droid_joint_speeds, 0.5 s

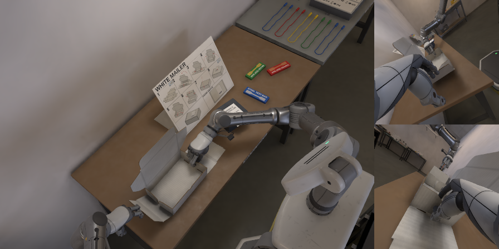R joints 25 44 -35 105 99 -50 -54, 552 -112 34, 5 45 -89, 13 88 45, 0, tips 19 44 121, 22 60 125, 7 48 68, -11 47 60. L joints 64 73 -74 100 135 -53 -74, 571 265 133, -1 -18 -98, 6 98 -18, 64, tips 12 -9 134, 25 -90 136, 7 -87 136, -11 -43 71. Torso joints 751. Base. Camera 96 428 1376, 37 -43 -82, -81 -58 -7

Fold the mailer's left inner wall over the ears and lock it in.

[0.00, 0.00, 0.00, 0.00, 0.00, 0.00, 0.00, 1.00, 0.000, 0.000, 0.000, 0.000, 0.000, 0.000, 0.000, 0.000, 0.000, 0.000, 0.000, 0.000, -0.33, -0.21, 0.23, -0.28, 0.26, -0.05, -0.39, 0.50, 0.001, -0.013, -0.001, 0.000, 0.005, 0.000, 0.000, 0.010, -0.001, 0.000, 0.000, 0.000, 0.000, 0.000, 0.000, 0.000]
